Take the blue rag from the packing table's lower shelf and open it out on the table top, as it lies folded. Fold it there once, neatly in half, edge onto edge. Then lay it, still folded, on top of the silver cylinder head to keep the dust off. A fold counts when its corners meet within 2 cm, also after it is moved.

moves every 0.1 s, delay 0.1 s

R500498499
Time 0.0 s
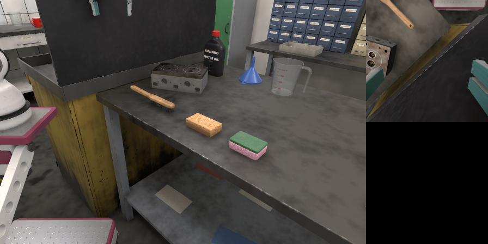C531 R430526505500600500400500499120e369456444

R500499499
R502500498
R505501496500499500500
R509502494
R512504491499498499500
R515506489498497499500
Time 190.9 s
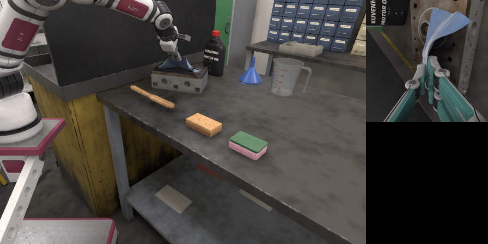C531 R494564503520573565479568430003e418498407

R505474518492500502500
R505476519492500502500
R506480522492500502500
R507485525494500502500
R508491527496500501500
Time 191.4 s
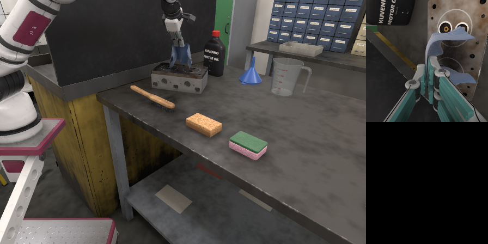C531 R497552515516583553476555420003e419496425

R509495529497500501500
R509497530497500501500
R509498529497501500500
R508498526498501500500
R507498523498500500500
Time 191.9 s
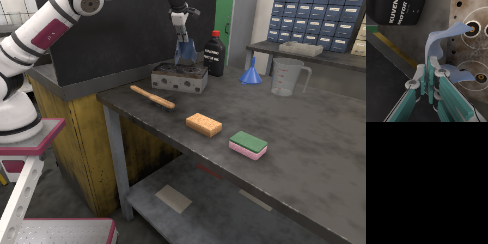C531 R502551531514587547474550417003e426505445

R505498518
R503498513
R501498506500500500500
hold
hold
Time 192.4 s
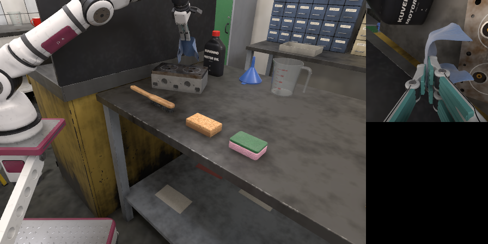C531 R505551539514588546474548416003e428513457

hold
hold
hold
hold
hold
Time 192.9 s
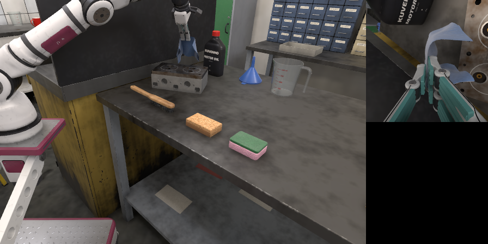C531 R505551539514588546474548416003e428513457

hold
hold
hold
hold
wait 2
R497497489
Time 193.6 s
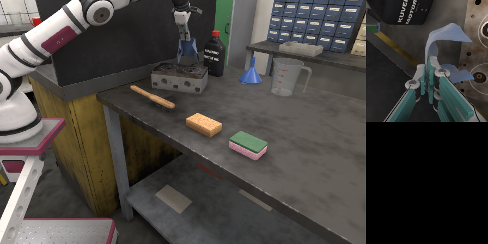C531 R505551539514588546474548416003e428513457

R493497478
R489495466
R485496459
R484496455
R484497454500500500500
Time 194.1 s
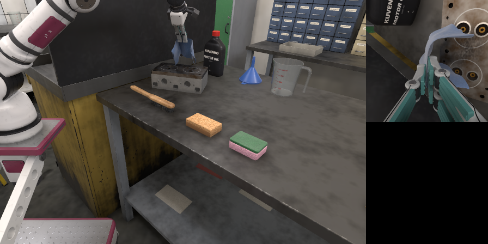C531 R500551523514588546475548416003e424503442

R485497454
R485496454
R485497454
R486501456499500500500
R489515468495500502500
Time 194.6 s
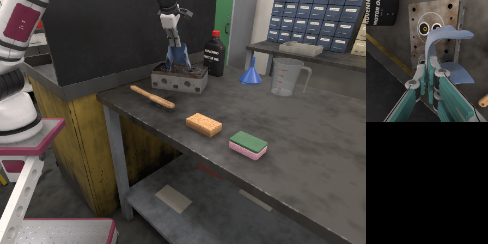C531 R492550498515588546474548416003e412490422

R493530480492500503500e503502497
R496538490491500503500e511508504
R499535496490500503500
R500521505490500503500
R503507510491500503500
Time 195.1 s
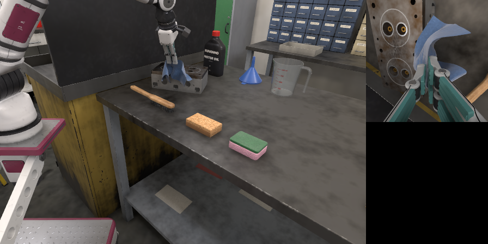C531 R490567491510594532472534410003e413491421

R503501513490500503500
R504501515489500503500
R504501517489500503500
R505502517489500504500
R505503517490500503500
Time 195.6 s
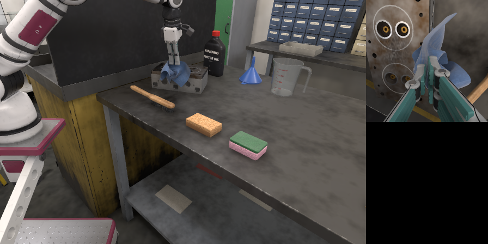C531 R493569499504599514471514405003e420497436

R506503518492500502500
R505503518493500502500
R505504519494500501500
R505504519495500501500
R505503518497500501500
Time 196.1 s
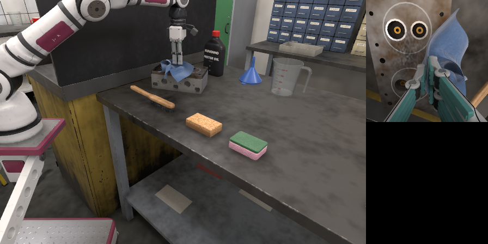C531 R496572510500600499471499404003e427510453

R505505517
R505505518
R505506518501500499500
R505506516502500499500
R504504513502500499500
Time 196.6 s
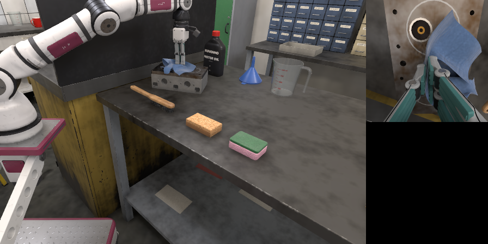C531 R499575520500600498471498404003e430523467

R503503510502500499500
R502501505
hold
hold
hold
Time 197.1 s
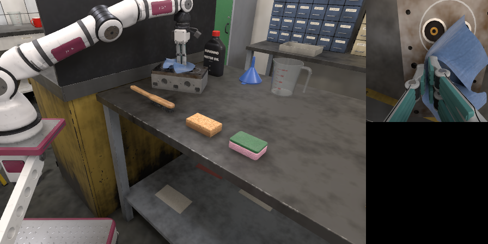C531 R500577524500600500471500404003e430530472

hold
hold
hold
hold
hold
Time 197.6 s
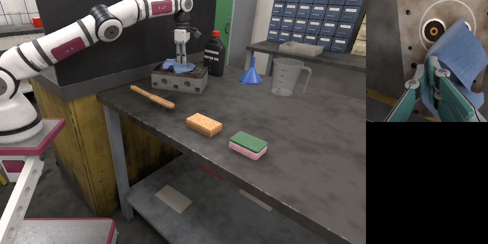C531 R500577524500600500471500404003e430529472

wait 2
R500498502501500499507
R500497505502500498523
R501496507502500497500
R502492506502500496514
R502487505502500496500
R501480503502501496509
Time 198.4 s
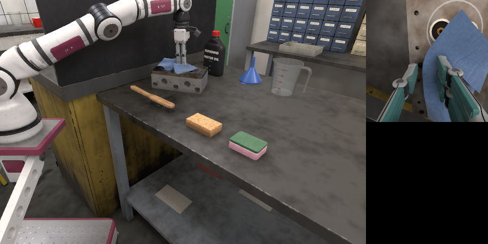C531 R501576526504600503471504404032e430528472

R498477498502506498500
R496476492502512500507
R496481490501516501500
R496487493501517502504
R497491494501518502500
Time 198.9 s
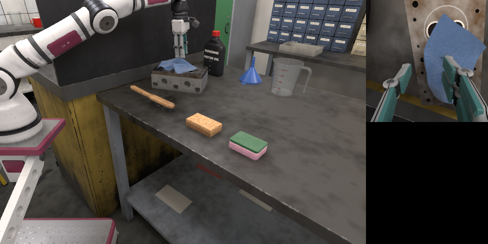C531 R501566525508600504456507410048e428522470

R497493493500518502505
R496493494500518502500
R496494495501518502504
R496494494500518502500
R497495494500517502505
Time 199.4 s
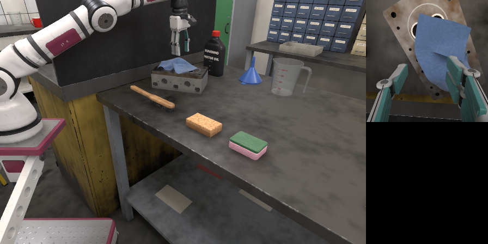C531 R499563522505600503428506431061e427520470

R497496495500517501500
R497495494500518501504
R496495495500518502500
R496495495500518502504
R496495495500518502500
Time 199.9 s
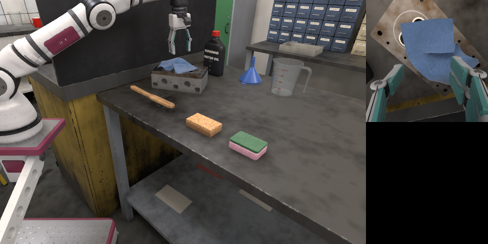C531 R498561520503600502409503459070e427519469

R497495495499517501504
R497496495499517501500
R496496495500518501504
R497495494500518501500
R497495495500518501505
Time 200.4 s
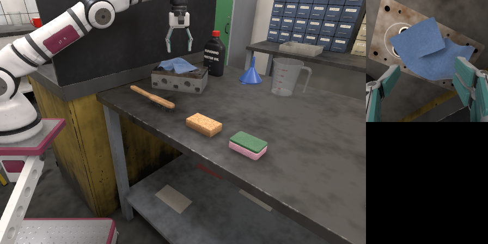C531 R497560518501600500400501492083e426517468

R496496495500518500500
R496495495500517500500
R497495495500515500500
R498497497500511500500e500496494
R498497497500506500500
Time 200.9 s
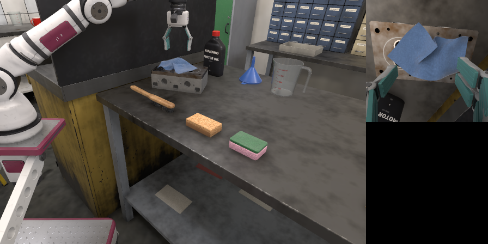C531 R495559515500600500403500524088e424514467

R499497498501502500503
hold
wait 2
R499498499
hold
hold
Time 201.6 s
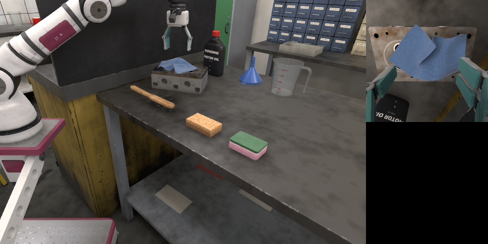C531 R495558515500600501405500530091e425513465

R497505495500502500485
R495513490499505500468
R493520487499507500500
R493525488500507500476
R495528490501505500500
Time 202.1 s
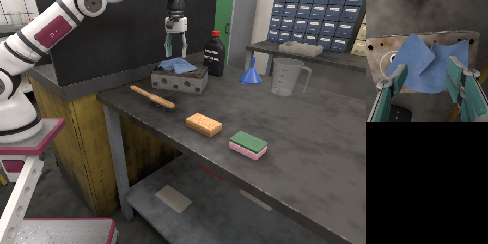C531 R493566511500600499407500537057e423508460

R497528495
R498520498500501500500
R499511499
R499503499
R499500499
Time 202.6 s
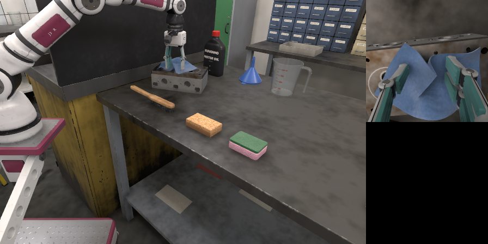C531 R493578509500600500409500541056e423506457

hold
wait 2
R499499499
R499501499
R499503499
R499503499
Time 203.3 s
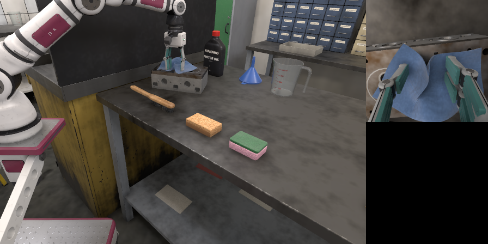C531 R493579509500600500409500540056e423506457

hold
R499502500
hold
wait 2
R500502499501499501500
R502502498501498501507
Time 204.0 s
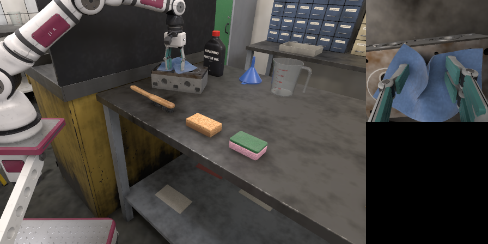C531 R493579509501600500409501540056e423506457

R503502498
R503502499500498501514
R503502498500498501500
R503502498500498501507
R504502498500498500500
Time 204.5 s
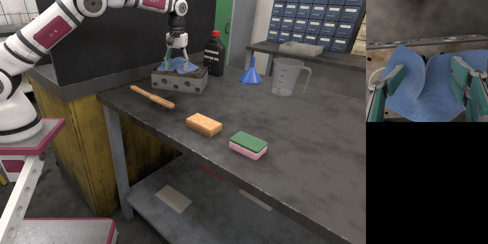C531 R495579509500600500407500537075e424508457

R504501499501497500506
R504502499
R503502499500498500507
R503502499500497500500
R503501499500497500507
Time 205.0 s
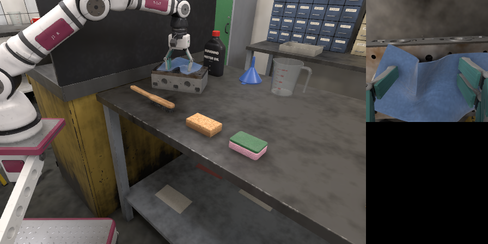C531 R497580509500600500406500533092e426510458

R504502499500498500500
R504502499500498500507
R503503499500498500500
R503501499500498500508
R502501499
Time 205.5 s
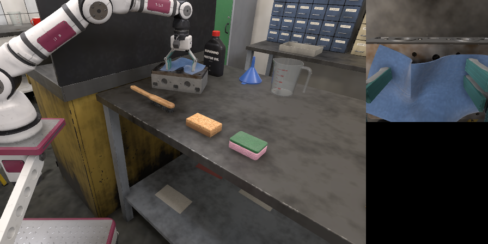C531 R499582509500600500404500529111e428513458

hold
hold
hold
hold
R499494499
R499488499501500501497
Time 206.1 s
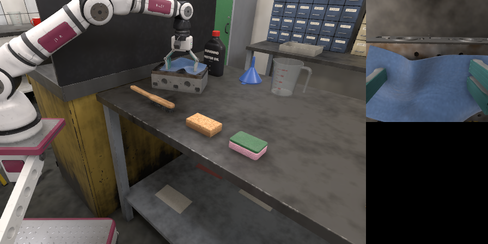C531 R500582509500600500404500529115e428514459

R499481499
R499477499500500500495
R499473501
R500471503500500500494
R500472507
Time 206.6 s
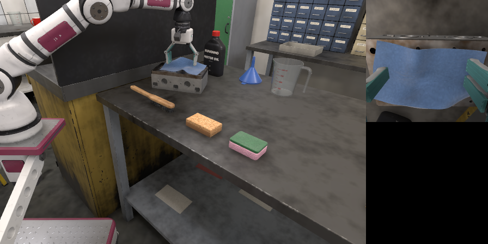C531 R500573509499600500404499529110e427513460

R499475511500500500496
R499481510500500499500
R499486508
R499492504
hold
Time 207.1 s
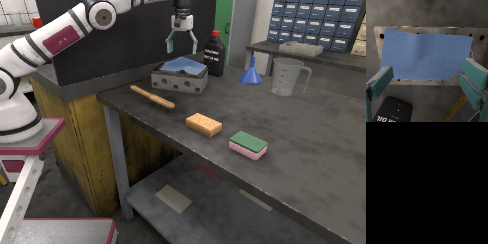C531 R500562514500600501404500528100e428519467

R499498498500501500500
hold
hold
R500502505501500499477
R500507511502500499460
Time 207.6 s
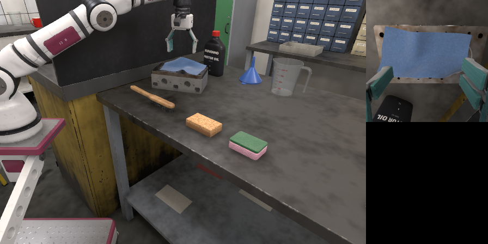C531 R500561514500600501404500529100e428520468

R500511514502500499460
R501513514501500499469
R501517512
R501520508
R502517505
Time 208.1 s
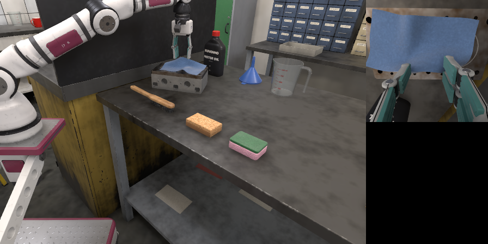C531 R501569522501600503404501529050e429524472

R502515506
R501511505
R500507504
R499503502
hold
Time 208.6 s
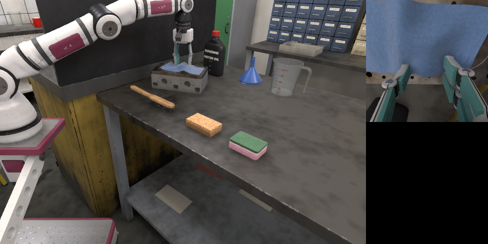C531 R502577524502600503404501529050e430529473

R499499499
hold
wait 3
R499501499
R499503499
R499502499
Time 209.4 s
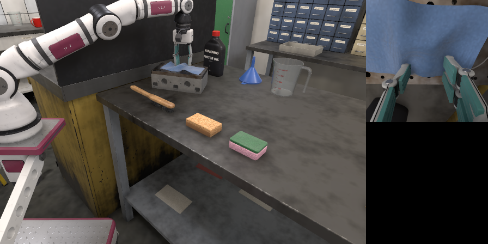C531 R502578525502600503404501529050e430528473

R499501499
R498501499
R497501500
R495501500
R494501501501500501503
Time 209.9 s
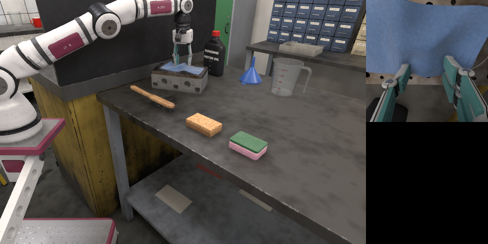C531 R501578525502600503404501529050e429527473

R493501501
R493501501
R494500501500500500497
R496500501
hold
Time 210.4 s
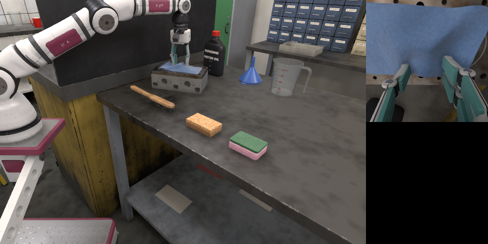C531 R499578526501600503404500529050e428523471

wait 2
R499501499
hold
R498501499500500499504
R497501500
R497501500500500500508
R497500500
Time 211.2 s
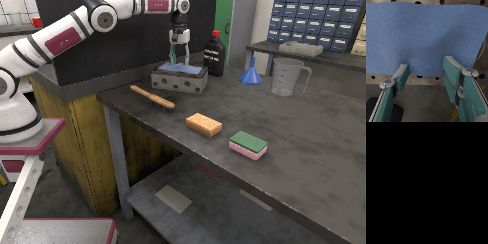C531 R498578526502600503404501529057e427521471

R496500500500500500504
R496500500
hold
R498500499
hold
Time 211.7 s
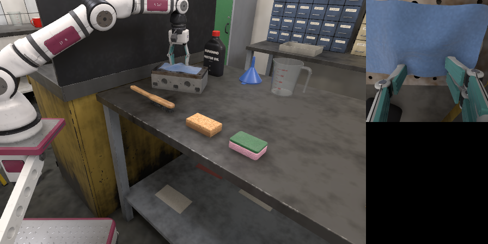C531 R497578526502600503404501529063e427520471

hold
hold
hold
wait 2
R499495499
R499489499501500501505
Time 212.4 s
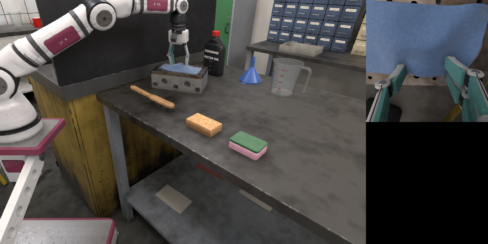C531 R497578526502600503404501529063e427520470

R498481498
R498474495500500500519
R498469490
R499469484499500500528
R499472476499500501500
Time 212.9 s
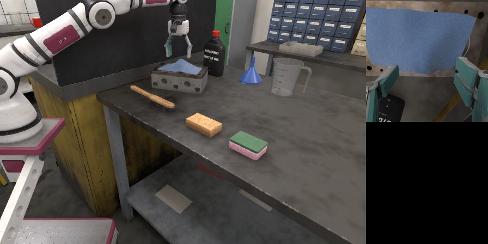C531 R497567523502600503404501529088e426519470

R498477471499500501525
R498483474498500501500
R498488481
R499494490499500501500
hold
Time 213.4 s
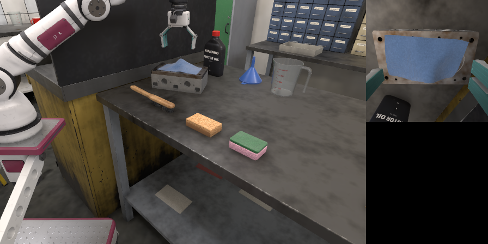C531 R496558512500600501404500529120e424512464

hold
hold
R500503505501500500492
R502507511501500500480
R503511516501500499500
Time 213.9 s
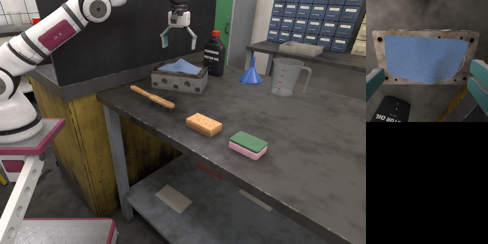C531 R497559513499600501404499529111e425513464

R504513518501500499486
R505513519502501498500
R505514518502501498494
R503516513
R501520508
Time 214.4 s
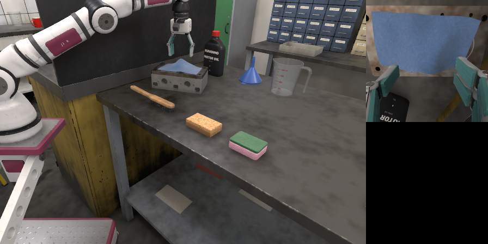C531 R499568523502600503405501530084e427523472

R500518503500500501500
R499516500
R499513500
R499507499
R499503499
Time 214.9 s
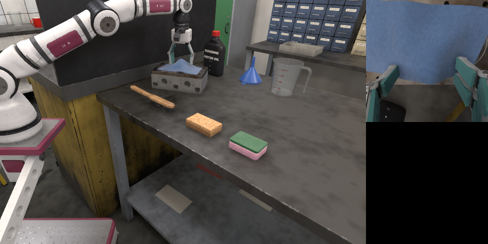C531 R500578525501600503405500530084e428525472

hold
hold
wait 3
R499501499500499500500
R499503499
R500504499
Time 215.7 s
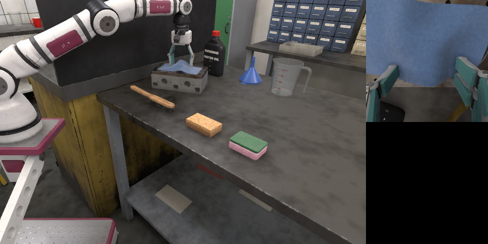C531 R500579525500600503404499529084e429525472

R500503499
hold
R500502499500500499504
R500500499
R499499500500500499506
